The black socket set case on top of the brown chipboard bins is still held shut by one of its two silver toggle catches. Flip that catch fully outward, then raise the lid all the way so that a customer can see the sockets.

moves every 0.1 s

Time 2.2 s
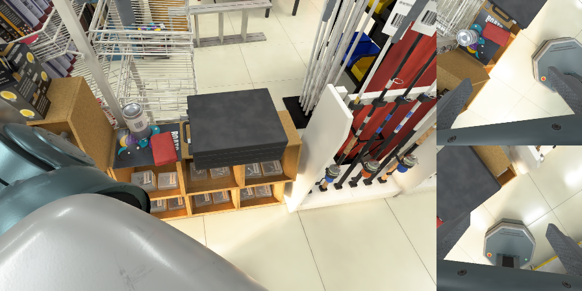C555 R573563365500600500579500439128e597515285 L447552363500600500579500439128e376492315

R500499498 L500499498
hold
L499500499
L497503501
L495506502500499499500
L493510504500499498500e493511502
L490513505500498497500e491514501
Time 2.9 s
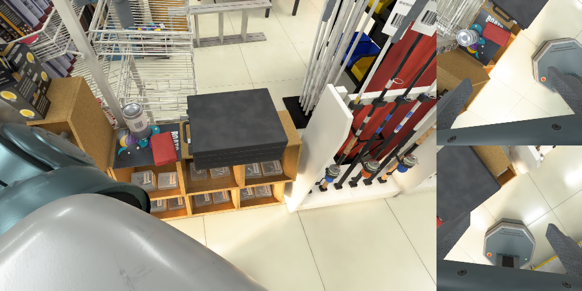C555 R573563365500600500579500439128e597515285 L445555364501600499580499440128e375494316

L488516506500498497500e490516501
L487520507500498497500e489520502
L487525508499499497500e488524504
L487529509499499496500
L488534510499500496500
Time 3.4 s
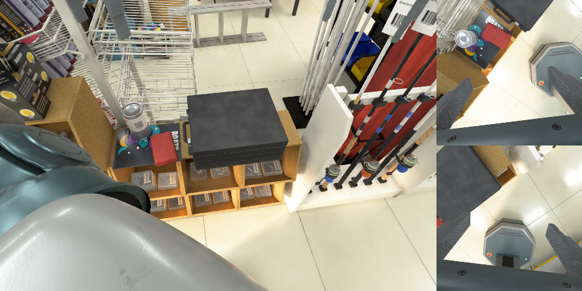C555 R573562365500600500579500439128e597515285 L440564368506600498581494441128e370503316

L489537509499500496500e487533507
L490541509499501496500e488536509
L493545509499502496500e490539511
L497548508498503496500e492540513
L501551507498504497500e495541516
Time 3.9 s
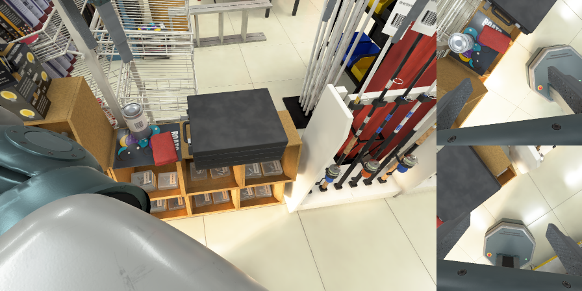C555 R573563365500600500579500439128e597515285 L437582372513599495579487440128e364518319

L506552507498505497500e497542518
L510554505499506497500e500545520
L515554504499507497500e503545522
L519554503500509498500e507542524
L522552502500510499500e511539526
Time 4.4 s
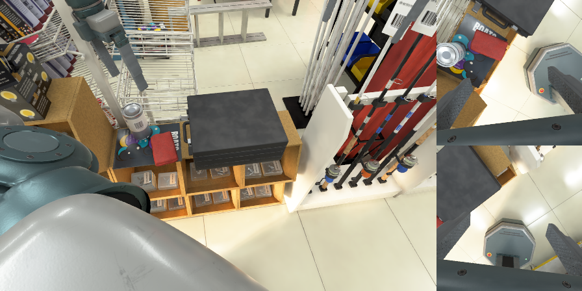C555 R573563365500600500579500439128e597515285 L441605375517598491573482434128e364536326

L525551501500512499500e513537527
L528548500501513500500e516533528
L530545500501514500500e519528529
L530542499502514501500e521525529
L530539499503514501500e523523528
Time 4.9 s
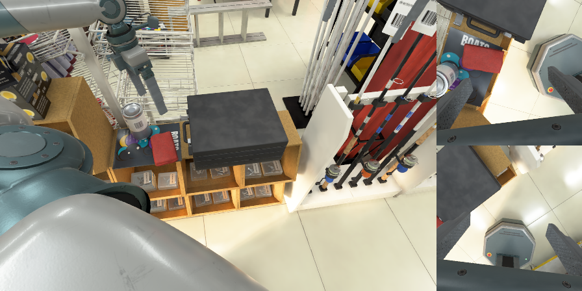C555 R573563365500600500579500439128e597515285 L452626376515598489559482421128e371548337

L529536499503515501500e523521527
Re496500503 L528533499504515502500e525515527
L526529499504515502500e526511527
L525526500505515503500e527506527
L524523501505516504500e528502527
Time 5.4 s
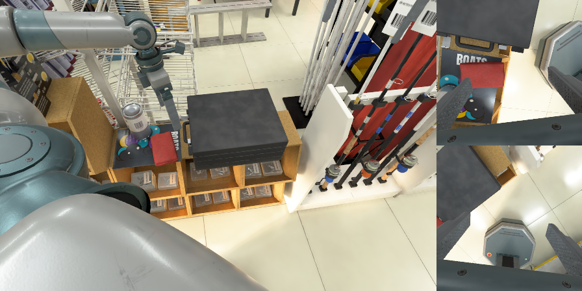C555 R573563365500600500579500439128e597514285 L463640376511599490542487410128e380555347

L520520501505515504500e527501524
L515516501505513504500e522500519
L513513501505512503500e521498517
L510511502504511503500e518495515
L509509502504510503500e518495514
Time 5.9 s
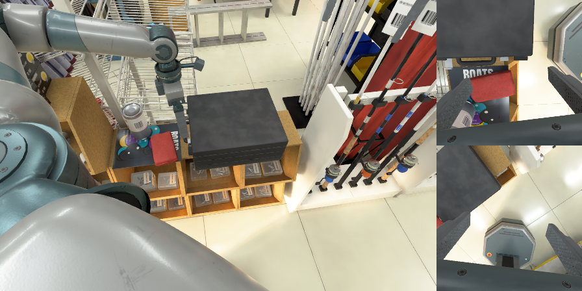C555 R573563365500600500579500439128e597514285 L470647376504600496524495403128e390554355

L507507503503508503500e516497512
L506505502503507502500e514496510
L504503502503505502500
L502501500502504501500
L501500499
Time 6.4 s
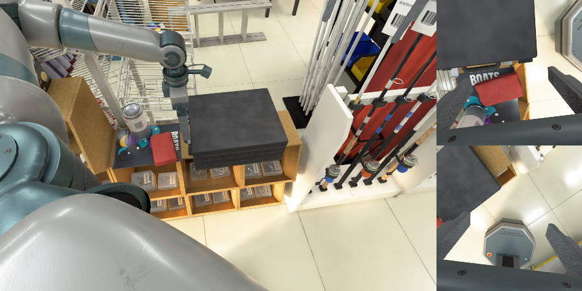C555 R573563365500600500579500439128e597514285 L472650378500600499514499401128e394553358

hold
L501499499
hold
hold
L500499499
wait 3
L500498497
hold
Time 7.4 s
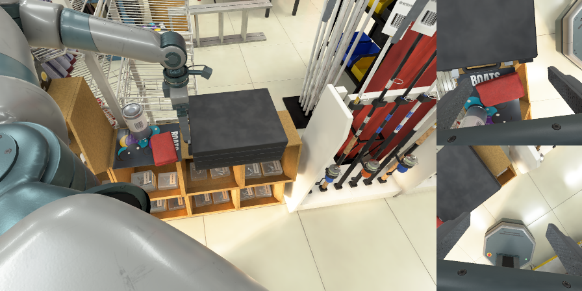C555 R573563365500600500579500439128e597515285 L472650378500600500513499401128e395553358

hold
hold
hold
R502499484 L499507499501500501460
R504499470 L498516499501501501460
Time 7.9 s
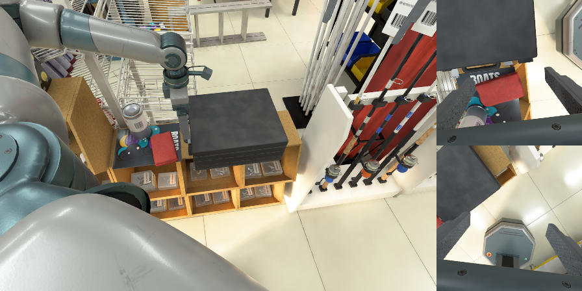C555 R573563362500600500579500439128e598514284 L472651378500600500513500401102e395553358

R508499452 L497523499500501501460
R510499440 L497525499500501500460
R510499433 L496526499500500500460
R509499430 L496527500501500500460e508506505
R509499429 L496530500501500500460
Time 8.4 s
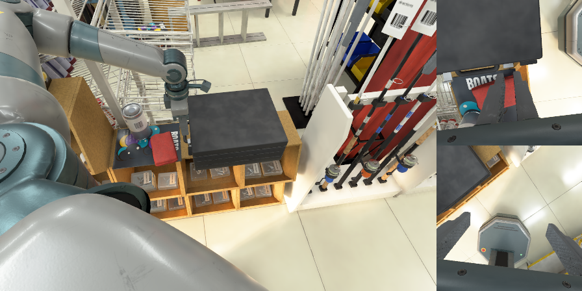C555 R576563338500600501579500439128e618513269 L470663378499600500512500401001e397556360

R510499429 L497532500501500500485
R510499429 L499533499
R510499431 L501530498
R509499438 L501526498
R507499449e521499467 L500520499
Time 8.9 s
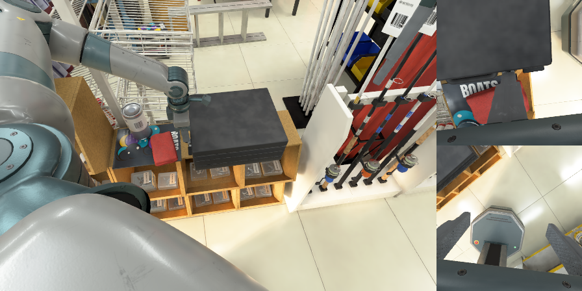C555 R580562311500600501579500439128e633513250 L470675378499600500512500401000e401560362

R504499466 L497513499
L493507498
L489508498
L487508497
L489508497
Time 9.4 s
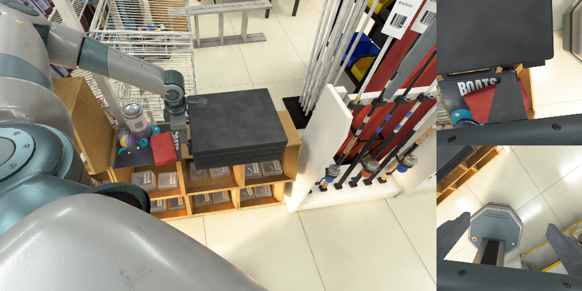C555 R581563306500600500579500439128e637513244 L467677378500600501513501401000e400561362

L492505498
L496496499
R501499498 L499488499
L505486499
L510491500
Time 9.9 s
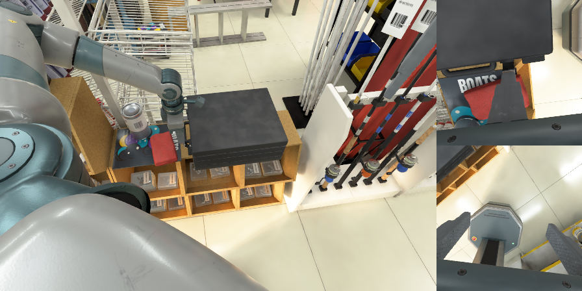C555 R580562305500600500579500439128e637512244 L466675378500600500513500401000e397560360

L509503500
L505512500
L498516499
L493515498e504503502
L491514497
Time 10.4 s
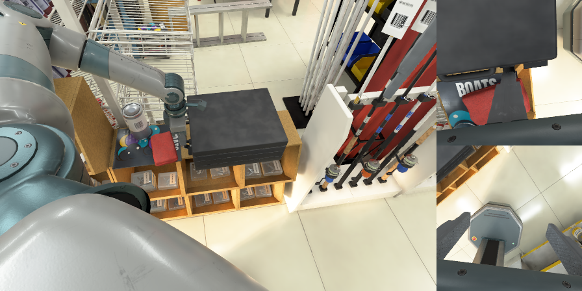C555 R580562305500600500579500439128e637512244 L466680378499600500513500401000e400562361

L492514497
L494514498
L496512498
L497502498
L497491497
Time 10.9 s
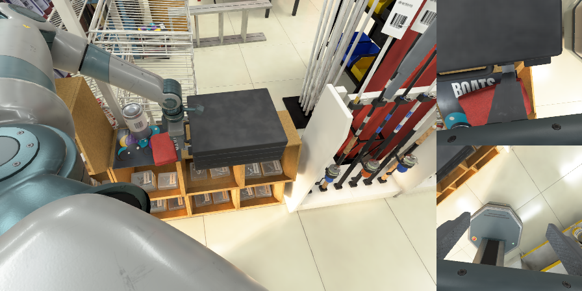C555 R580563305500600500579500439128e637512244 L464684378500600501513501401000e400563362

L500477493
L507463488500500500540
L515460479500500500540
L522465474500500500537
L521478476
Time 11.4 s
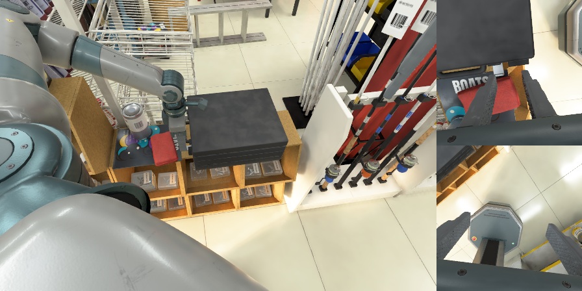C555 R580562305500600500579500439128e637512244 L469671371500600501512501401042e397560360

L516490482
L509497489
hold
hold
hold
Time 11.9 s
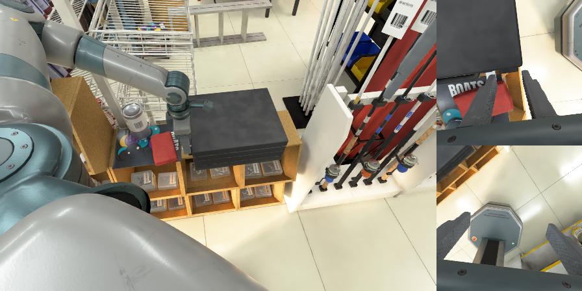C555 R580563305500600500579500439128e637512244 L472670367500600500513500401042e399560361

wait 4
R501499497
hold
hold
R500499497
hold
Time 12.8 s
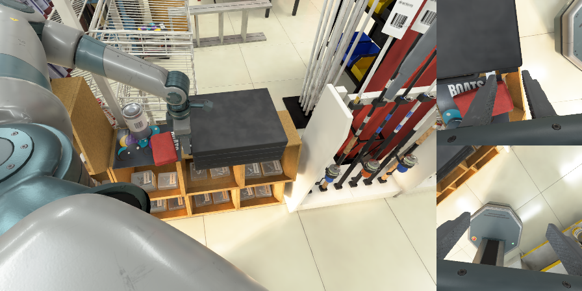C555 R580562305500600500579500439128e637512244 L472670368500600500513500401042e399560361

hold
hold
L500508498e507501504
L501516498
L501521499
L501521499
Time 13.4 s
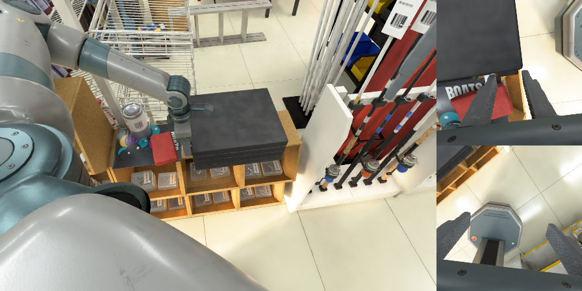C555 R580562305500600500579500439128e637512244 L472674367500600500512500401042e401561362

L501515499
L500508498
hold
hold
hold
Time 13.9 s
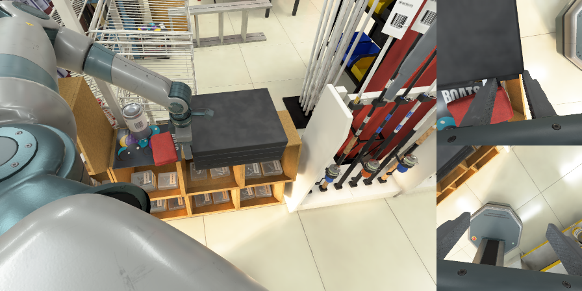C555 R580562305500600500579500439128e637512243 L472679367500600500512500401042e402563363

L500499499500500500460
L500499499500500500460
L500499499500500500461
hold
L500494499
L500485499
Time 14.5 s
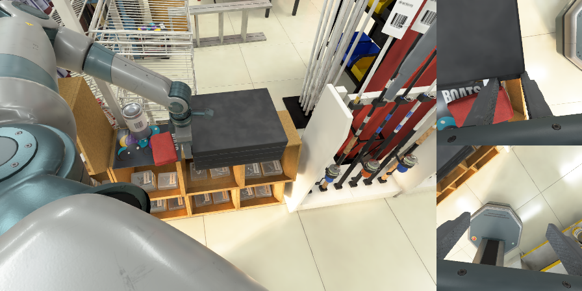C555 R580563305500600500579500439128e637512243 L472678367500600500513500401037e402563362

L501471499
L503457500
L506446500
L510439501e492478497
L514435501
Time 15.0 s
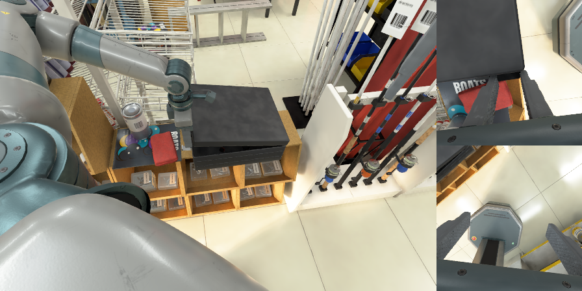C555 R580562305500600500579500439128e637512243 L474659368499600500513500401037e398557361

L518435502
L523436502
L527437503
L531439503
L535441504e527476514
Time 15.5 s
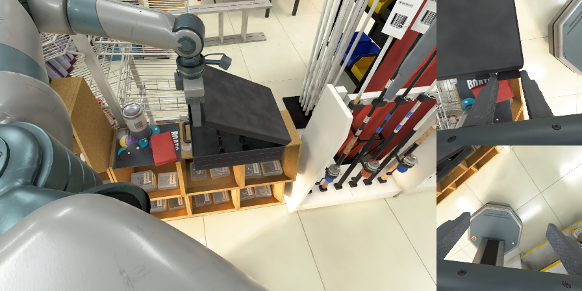C555 R580563305500600500579500439128e637512243 L485633369499600500513500401037e401548363

L538443504
L542445505
L545448505
L548450506
L551454506e549475514
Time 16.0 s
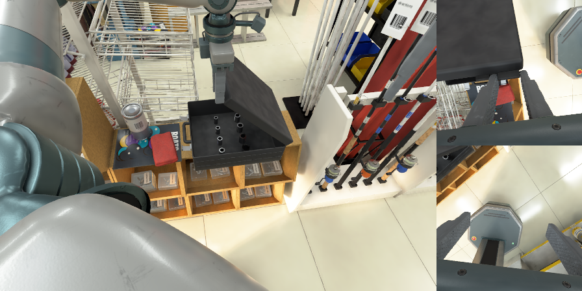C555 R580563305500600500579500439128e637513244 L502612372499600500513500401037e416539369

L553457506e551474512
L556460507
L558464507
L559468507
L561471507
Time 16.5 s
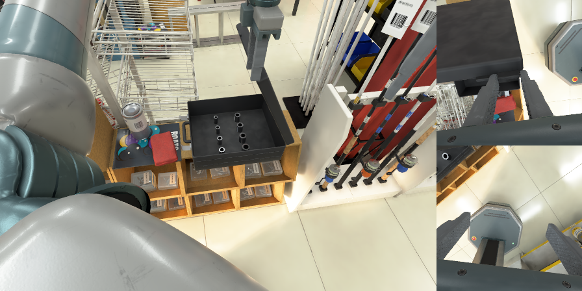C555 R580562305500600500579500439128e637512244 L526596375499600500513500401037e439528373

R500499499 L563475508
L564479508e565488499
L565483508e566490496
L566487508e567493493
L566491508e568497490
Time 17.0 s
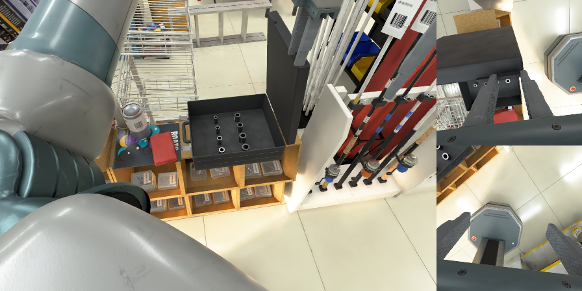C555 R580562305500600500579500439128e636512244 L553589378499600500513500401037e466523372

L566496508
L562500507
L555503506
L545505505
L535505503
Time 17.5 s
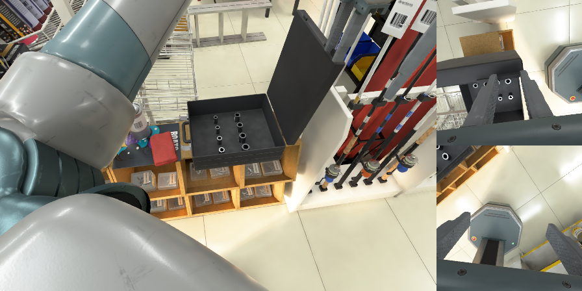C555 R580562305500600500579500439128e636512243 L576589381499600500513500401037e491524366

L523504502
hold
L504501499
hold
hold
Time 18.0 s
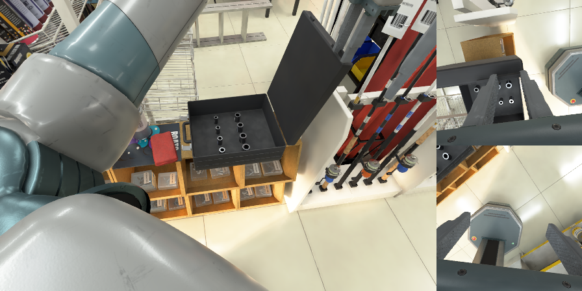C555 R580562305500600500579500439128e637512243 L581590382499600500513500401037e498526363

hold
L501501498500501499510
L501501498500501499504
hold
hold
L498497499500500500500
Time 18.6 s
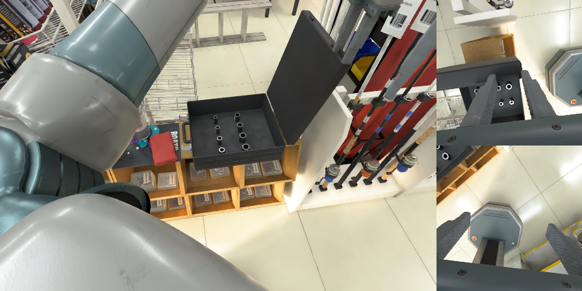C555 R580562305500600500579500439128e636512243 L581590382500600500512500401041e498526363

L498487498
L497475497
R499499498 L494463494e500482495
L488458489e493476496
L476462479
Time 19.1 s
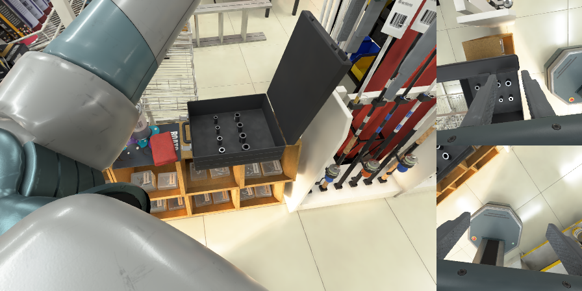C555 R580562304500600500579500439128e636512243 L580580380500600500513500401041e496520362

L463470467
L454480460
L453487459e455488510
L465494470
L481497482
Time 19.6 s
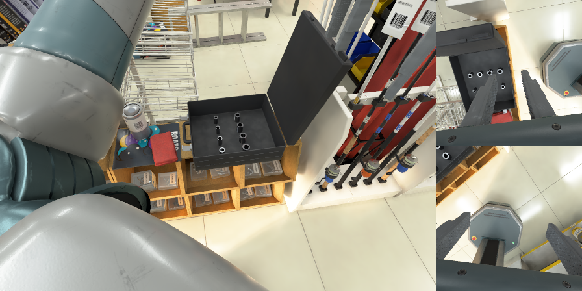C555 R580562304500600500579500439128e637512243 L564572367500600501512501401041e479513366

hold
hold
hold
hold
hold
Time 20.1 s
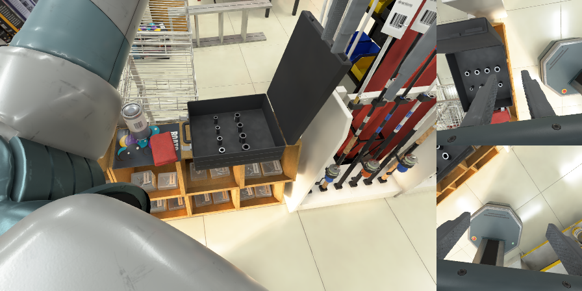C555 R580563304500600500579500439128e636512243 L562572365499600500512500401041e478513366

hold
L498499499
hold
hold
hold
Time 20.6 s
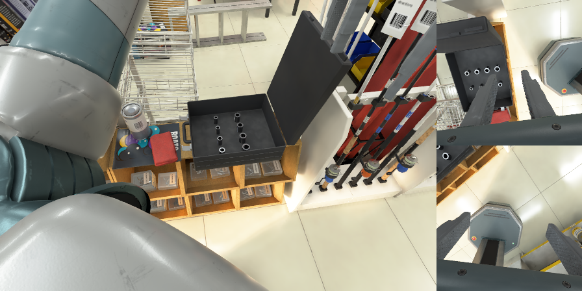C555 R580563304500600500579500439128e636512243 L562572365499600500512500401041e477513367

R499499499
hold
hold
hold
hold
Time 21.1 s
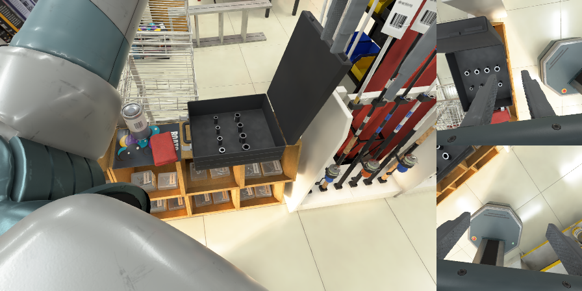C555 R580563305500600500579500439128e636512243 L562572365499600500512500401041e477513367

done
